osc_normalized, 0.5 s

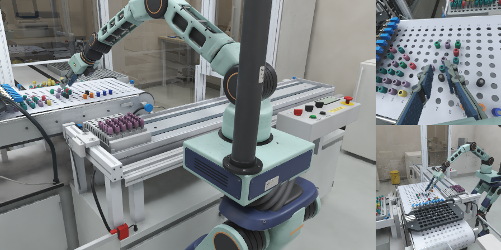R 846 202 132, 71 27 -65, 36 -93 0, 26. Base. Camera -480 624 472, 72 -59 -37, -63 -78 2

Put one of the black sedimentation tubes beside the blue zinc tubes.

[0.003, 0.018, 0.002, -0.001, 0.004, -0.014, 0.63, 0.000, 0.000, 0.000]
